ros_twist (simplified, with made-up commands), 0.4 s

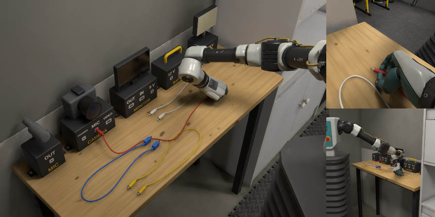R 167 -649 -2, -12 -48 -87, -92 39 -9, 0, tips 18 34 106, 19 55 108, 7 43 64, -10 41 57, -21 40 52. Base. Camera 519 475 1018, -9 -72 -69, -99 12 1

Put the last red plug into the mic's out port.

twist: {linear: {x: 0.020, y: 0.016, z: 0.091}, angular: {x: -0.01, y: -0.01, z: 0.00}}
gripper: {position: 0.000}
thumb: {thumb_x: -0.002, thumb_y: -0.008, thumb_z: 0.005}
index: {index_x: -0.001, index_y: 0.007, index_z: 0.004}
middle: {middle_x: 0.000, middle_y: 0.003, middle_z: -0.003}
ring: {ring_x: 0.000, ring_y: 0.002, ring_z: -0.003}
little: {little_x: -0.001, little_y: 0.003, little_z: -0.002}
cmd_vel: {linear: {x: 0.000, y: 0.000}, angular: {z: 0.000}}
